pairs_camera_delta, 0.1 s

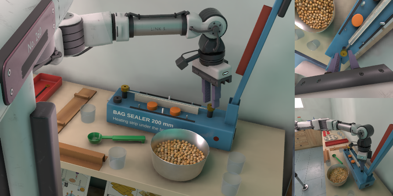R 176 7 1137, 7 86 50, -51 -40 76, 28. Base. Camera 710, 7 -85 -52

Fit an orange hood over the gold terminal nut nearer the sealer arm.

position x=-5 y=-13 z=-8 rotation rx=-0.1 ry=-8.5 rz=-4.4 grip=+12 | base forward=+0 left=+0 turn_left=+0.0
